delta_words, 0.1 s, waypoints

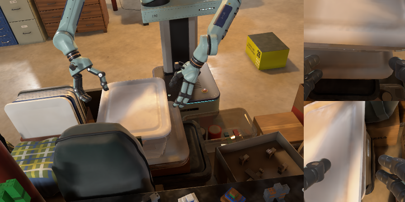R -344 686 937, 40 79 -46, -90 43 -5, 85, tips 0 -55 177, 15 53 178, -15 53 178. L 27 743 945, -54 84 -2, -14 -7 99, 124, tips 0 74 176, 15 -73 178, -15 -72 178. Camera 1456, -7 63 77, 99 11 0

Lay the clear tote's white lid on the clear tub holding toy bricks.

R right 18 down 20 near 22 tipaway 0 open 1t500500500i500500500m500501500 L right 1 up 1 ccw 1 close 1t500500500i500500500m500501501
